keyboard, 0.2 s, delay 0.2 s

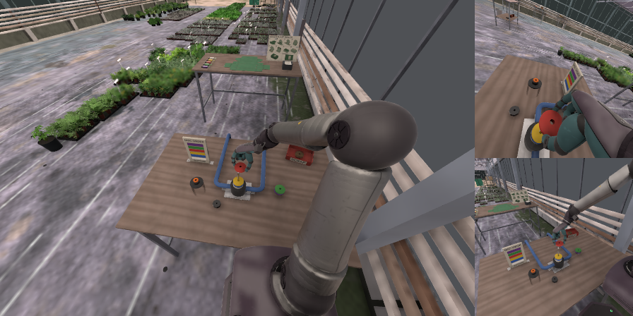R 15 564 446, -14 96 -24, -86 0 51, 31, tips 15 15 124, 15 77 125, 7 45 63, -10 42 56, -22 42 50. Base. Camera 778, 0 75 66, 100 0 0

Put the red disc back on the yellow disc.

> x15
